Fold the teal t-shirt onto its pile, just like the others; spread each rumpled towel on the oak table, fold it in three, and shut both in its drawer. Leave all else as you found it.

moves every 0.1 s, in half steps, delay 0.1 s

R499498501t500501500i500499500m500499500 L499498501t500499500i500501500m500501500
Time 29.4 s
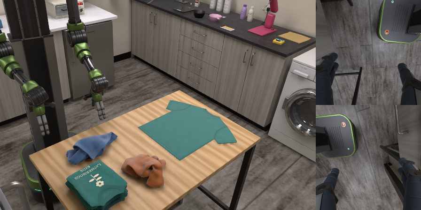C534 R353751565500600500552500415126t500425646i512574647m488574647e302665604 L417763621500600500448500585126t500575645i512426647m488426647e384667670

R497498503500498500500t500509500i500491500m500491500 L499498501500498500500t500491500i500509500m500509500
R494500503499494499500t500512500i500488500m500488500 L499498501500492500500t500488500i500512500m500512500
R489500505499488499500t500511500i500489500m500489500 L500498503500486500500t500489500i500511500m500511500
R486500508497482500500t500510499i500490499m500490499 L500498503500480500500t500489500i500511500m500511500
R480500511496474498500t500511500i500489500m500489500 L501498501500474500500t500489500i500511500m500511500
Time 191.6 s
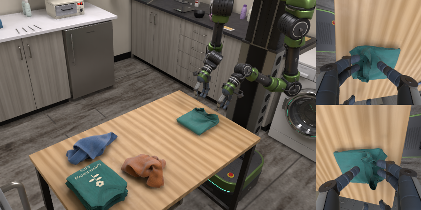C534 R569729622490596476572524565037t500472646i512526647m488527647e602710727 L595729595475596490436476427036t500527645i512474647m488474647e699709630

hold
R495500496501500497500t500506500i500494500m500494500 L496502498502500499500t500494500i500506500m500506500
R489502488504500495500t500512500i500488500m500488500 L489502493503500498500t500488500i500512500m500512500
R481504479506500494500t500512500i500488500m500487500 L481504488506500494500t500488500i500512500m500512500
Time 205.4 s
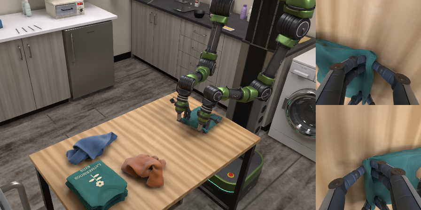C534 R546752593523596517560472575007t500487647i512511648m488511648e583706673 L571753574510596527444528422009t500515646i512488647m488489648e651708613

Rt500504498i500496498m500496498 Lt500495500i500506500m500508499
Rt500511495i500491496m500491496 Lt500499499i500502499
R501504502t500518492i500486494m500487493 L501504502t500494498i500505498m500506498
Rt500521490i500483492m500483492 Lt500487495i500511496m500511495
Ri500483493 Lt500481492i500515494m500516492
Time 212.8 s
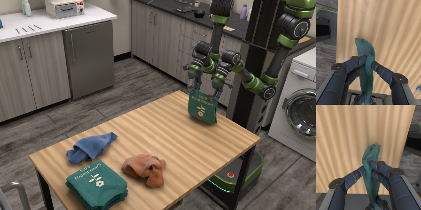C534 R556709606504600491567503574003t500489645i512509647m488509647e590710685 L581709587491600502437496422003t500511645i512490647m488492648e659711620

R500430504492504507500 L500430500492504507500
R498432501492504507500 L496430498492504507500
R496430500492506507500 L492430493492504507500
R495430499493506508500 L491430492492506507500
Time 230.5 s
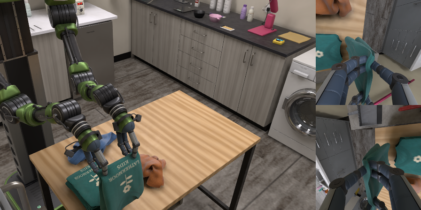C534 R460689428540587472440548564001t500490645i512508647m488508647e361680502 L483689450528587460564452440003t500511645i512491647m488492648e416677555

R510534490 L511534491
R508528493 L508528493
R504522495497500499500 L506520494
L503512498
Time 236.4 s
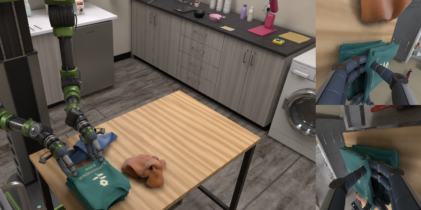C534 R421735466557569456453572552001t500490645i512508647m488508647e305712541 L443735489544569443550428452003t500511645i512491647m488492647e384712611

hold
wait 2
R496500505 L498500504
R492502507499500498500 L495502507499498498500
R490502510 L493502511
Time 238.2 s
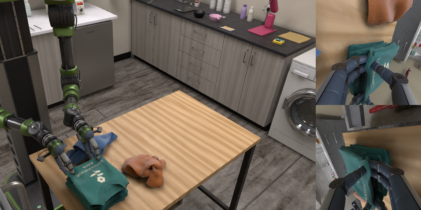C534 R417737470558567454455574550001t500490645i512508647m488508647e300712544 L440737493547567442548426454003t500511645i512491647m488492647e382712617

hold
Ri500485493 Li500514494
Rt500511495i500492496m500492496 Lt500489494i500508496m500509495
R497498502t500498498i500504498m500504498 L498498501498500501500t500501498i500497499m500496498
Rt500489500i500512499m500512499 Lt500509500i500489500m500488499
R497496502t500487501i500513500m500513500 L498496504t500511501i500487501m500486500
Rt500488501i500513500m500512500 Lt500511501i500488500m500487500
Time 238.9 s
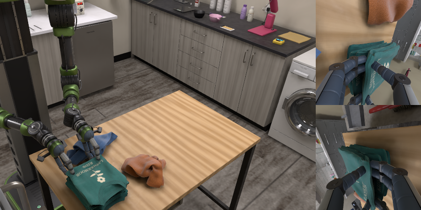C534 R417737471558567454455574550012t500485644i512513645m488515646e299712544 L440737493546566441549426454012t500516645i512487646m488486646e382712617

R497496502t500495501i500511501m500507501 L496498505t500506501i500489501m500494501
R498498504t500499500i500510501 L497498502t500501500i500491500m500497500
R498496504t500501500m500502501 L497496502i500493501
R496496505502500499500i500507502 L495496503m500501500
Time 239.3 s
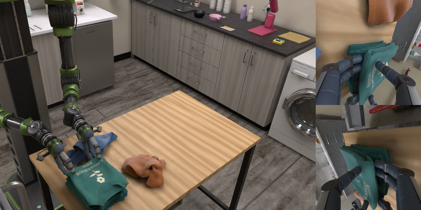C534 R416736471558567454455574550028t500477646i512521645m488523647e299712544 L439736494546566441549426454028t500523646i512478646m488478647e382712617

R494494506m500499500 L494494506501500502500
R492494507503500501500m500498500 L491494508502500503500i500497501
R488490511504500502500 L488490511504500502500i500499501
R486488515i500501501 L486488515505500504500i500504500
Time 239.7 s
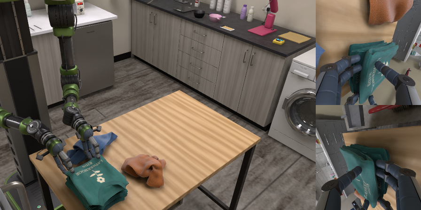C534 R416736471558567454455573551030t500477645i512526647m488522647e298712545 L438736494546567442550427454029t500523646i512474647m488479647e382712618

R483484519504500502500i500496500 L482484517i500505500
R480482521505500504500i500495500 L480482521505500504500
R480478518507500508500i500495499 L480478521507500508500
R480474518510500510500 L481474520510500510500
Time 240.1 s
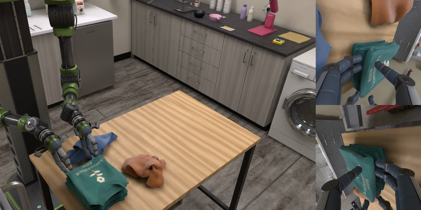C534 R413733474557569456454571552028t500477645i512523647m488521647e296712546 L436733497544570444551429452027t500523646i512478647m488479647e381712620

R481468520513500515500 L483468519513500515500
R482462522516500516500 L482462517516500516500
R482456522517500518500 L480456518517500518500
R482452522517498518500 L480452518517500518500
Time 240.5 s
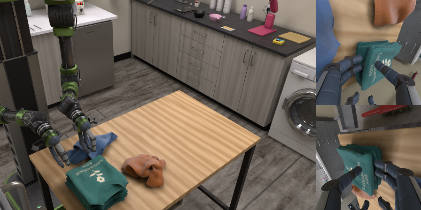C534 R410729477551576461449564557027t500477645i512521646m488521647e296712546 L433729500539577449556436447027t500523646i512479647m488479647e381712620

R485454518516498516500 L482456517516502516500
R486462515512498514500 L486462515511502512500
R490474510 L490474510508502507500
R495486507505500504500 L494484506505500504500
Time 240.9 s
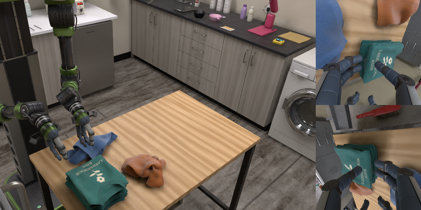C534 R408722480545583468443554562027t500477645i512521646m488521647e299712545 L431722502532583455561446442027t500523646i512479647m488479647e382712617

hold
hold
hold
hold
R492496502501502502500t500492500i500509500m500508500 L498502504502498503500t500508500i500492500m500492500
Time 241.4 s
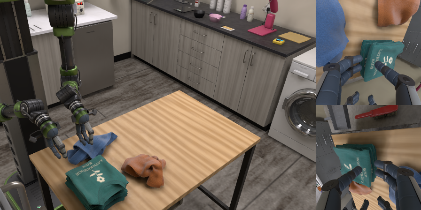C534 R407721480544584469443553563027t500477645i512521646m488521647e300712544 L430721503531585457562447442027t500523646i512479647m488479647e382712616

R481492504502504503500t500488500i500512500m500512500 L499504505506496506500
R471488505506506506500 L501508509510492510500
R460484507508506509500t500494500 L502510511514488513500
R456480507509508511500 L502512512516486516500
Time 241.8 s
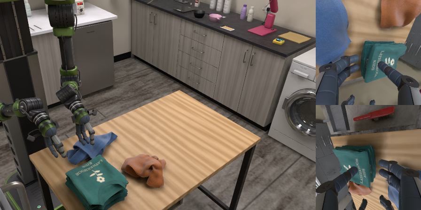C534 R404720481541586470443550565048t500467646i512532647m488532647e299712544 L430722503529587460565452441041t500530646i512471647m488472647e382712615

R452480509510508513500 L502514512517484518500
R450480510511508515500 L502514512520484519500
R450480510511508515500 L502512512520484519500
R450480510510508513500 L502512512520484519500
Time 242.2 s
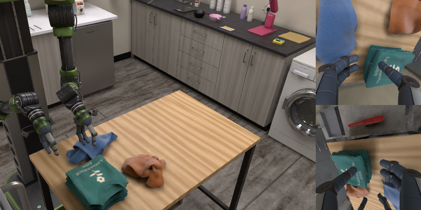C534 R397717482534590473442543570050t500466646i512533647m488533647e299712545 L431725506523593471574464443043t500531646i512471647m488471647e384712610

R450480510511510512500 L502514512518484520500
R450480510511510512500 L502514512518484520500
R450478510511510512500 L503514514518484520500
R450480510511508515500 L503512514520484519500
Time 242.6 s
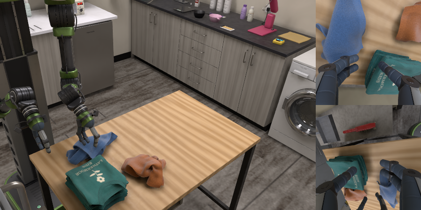C534 R389715483527594477444535575050t500466646i512533647m488533647e299712545 L431727507515597482582478447043t500531646i512471647m488471647e386711603

R452480509511508515500 L503514514519484517500
R452480509510508513500 L502512512519484517500
R454482508510508513500 L502512512516486516500
R461484508509506511500 L502510511513488515500
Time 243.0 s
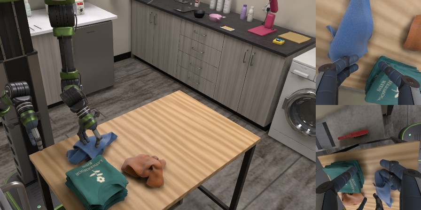C534 R381712484519596481445526579050t500466646i512533647m488533647e300712544 L431730510507600493588491453043t500531646i512471647m488471647e388709598

R469488506507506508500 L501508509511492512500
hold
R490496503502502503500 L500502504
hold
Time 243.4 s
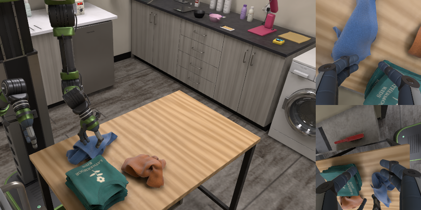C534 R377710485515598484446521582050t500466646i512533647m488533647e301712544 L432731511500600499590499457043t500531646i512471647m488471647e390708594

L499500503500498500500
R499498503
hold
Lt500496500i500505500m500504500
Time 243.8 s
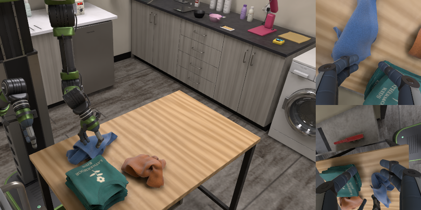C534 R377710485514598484446521582050t500466646i512533647m488533647e301712543 L432731511500600500590500457043t500531646i512471647m488471647e390708594

L497496506499496498500t500495500m500505500
L493496511497492499500t500495500i500505500m500505500
L488494519495488499500t500495500i500505500m500505500
L484492525494482497500t500497499i500503499m500502499
L478490531491478496500t500492497i500507498m500506498
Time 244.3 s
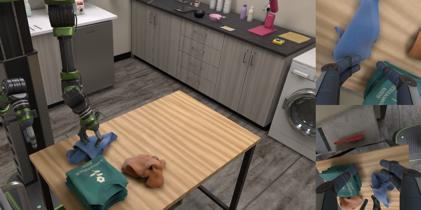C534 R377710485514598484446521582050t500466646i512533647m488533647e301712543 L431731512501600499592499460032t500525646i512476647m488476647e389709595

L477490536490472494500t500497499i500503499m500502499
L474490540490470494500t500492498i500506499m500506499
L473490541490468494500t500502502i500498501m500499501
L471494542488468495500t500498500i500502500m500502500
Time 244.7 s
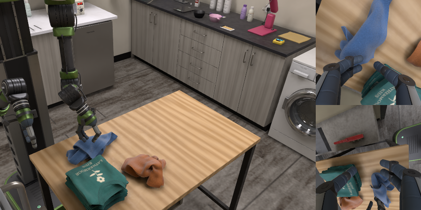C534 R377710485514598484446521582050t500466646i512533647m488533647e301712543 L428729517504600494596495474022t500520644i512481645m488480645e387710601

L470496545487468494500t500504502i500497501m500498501
L469500546487468494500
L470502547489468493500t500503501m500498501
L467506547488468495500
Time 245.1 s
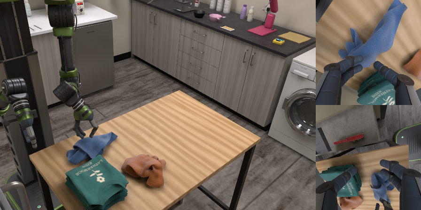C534 R377710485514598484446521582050t500466646i512533647m488533647e301712543 L423729523509599488599490491023t500521645i512480646m488480646e384712608

L468510548488468495500
L466516549485468497500
L468520548484468496500
L468524548482468497500
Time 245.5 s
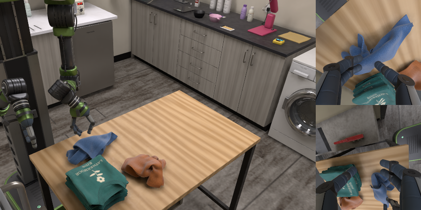C534 R377710485514598484446521582050t500466646i512533647m488533647e302712543 L418730531514598483599487510026t500522646i512479646m488479647e381712617

L469528546481470495500
L472532544479470496500
L474534540479470496500
L478536534480468498500
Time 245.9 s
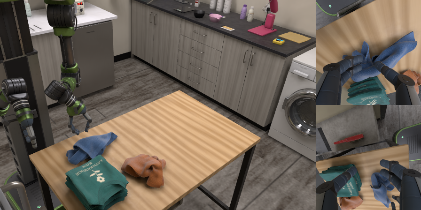C534 R377710485514598484446521582050t500466646i512533647m488533647e302712543 L414734538520595476595487528026t500522646i512479646m488479647e380712627

L483538526482470497500
L488540516485476497500
L493540508489482497500
L500538500
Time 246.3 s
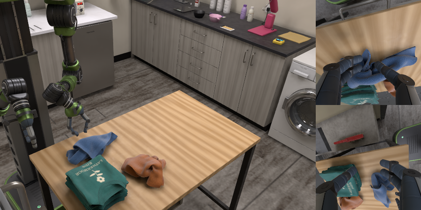C534 R377710485514598484446521582050t500466646i512533647m488533647e302712543 L411740542526592470589489544026t500522646i512479646m488479647e381711634

L505538493
L508534486
L512532484
L512528484
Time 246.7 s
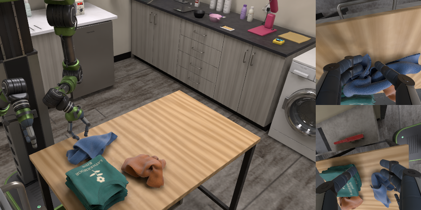C534 R377710485514598484446521582050t500466646i512533647m488533647e302712543 L411747541528591469587489548026t500522646i512479646m488479647e381711635

L512526484
L508520486
L507514489
L503508494
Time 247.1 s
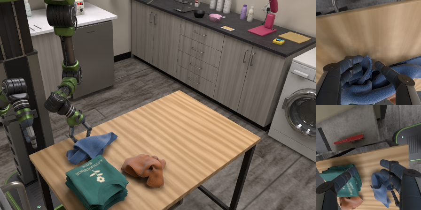C534 R377710485514598484446521582050t500466646i512533647m488533647e302712543 L413751538528591469587489548026t500522646i512479646m488479647e381712633

hold
hold
hold
L502500499t500496500i500504500m500504500
L502500496t500495500m500505500
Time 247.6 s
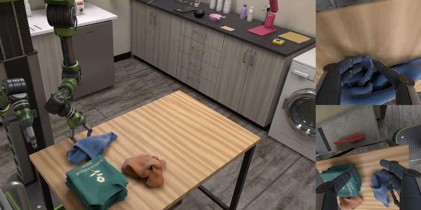C534 R377710485514598484446521582050t500466646i512533647m488533647e302712543 L414752537528591469587489548026t500522646i512479646m488479647e381712632

L504500495t500495500i500504500
L503500494t500495500i500504500m500505500
Lt500495500i500504500m500505500
Lt500495500i500504500m500505500
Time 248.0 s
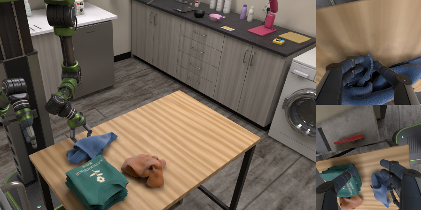C534 R377710485514598484446521582050t500466646i512533647m488533647e302712543 L415752536528591469587489548016t500517646i512484646m488484647e381712631

Lt500495500i500504500m500505500
Lt500495500i500504500m500505500
Lt500495500i500504500m500505500
Lt500495500i500504500m500505500
